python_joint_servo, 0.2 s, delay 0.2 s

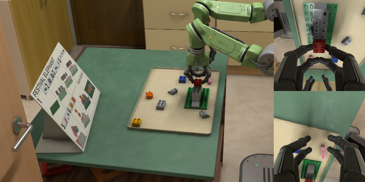R joints -6 -32 72 57 139 121 -51, 433 -158 839, -1 0 -100, -96 -27 0, 43, tips 18 -29 147, 18 30 147, -18 30 147, -18 -30 146. L joints -18 -12 36 85 59 -131 -110, 432 29 848, 1 -21 -98, 100 1 1, 25, tips 19 19 146, 18 -21 146, -18 -5 140, -18 5 141. Torso joints 748. Base. Camera 264 1584 1762, 23 -82 -53, -97 -23 -7
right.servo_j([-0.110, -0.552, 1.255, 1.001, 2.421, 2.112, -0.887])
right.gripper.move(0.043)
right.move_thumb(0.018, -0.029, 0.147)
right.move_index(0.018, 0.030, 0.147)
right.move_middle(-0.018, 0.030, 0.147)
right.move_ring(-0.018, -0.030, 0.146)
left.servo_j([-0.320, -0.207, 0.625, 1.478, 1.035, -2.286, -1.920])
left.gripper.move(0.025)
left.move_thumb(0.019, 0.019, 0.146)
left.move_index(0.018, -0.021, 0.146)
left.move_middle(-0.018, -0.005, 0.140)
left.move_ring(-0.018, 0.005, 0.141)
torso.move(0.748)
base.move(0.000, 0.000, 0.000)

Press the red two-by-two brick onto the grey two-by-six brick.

right.servo_j([-0.111, -0.556, 1.259, 1.004, 2.418, 2.116, -0.889])
right.move_index(0.018, 0.030, 0.146)
right.move_middle(-0.018, 0.030, 0.146)
right.move_ring(-0.018, -0.029, 0.146)
left.servo_j([-0.319, -0.202, 0.611, 1.470, 1.023, -2.267, -1.940])
left.gripper.move(0.010)
left.move_thumb(0.019, -0.011, 0.130)
left.move_index(0.018, 0.021, 0.122)
left.move_middle(-0.018, 0.019, 0.125)
left.move_ring(-0.018, -0.018, 0.125)
torso.move(0.747)
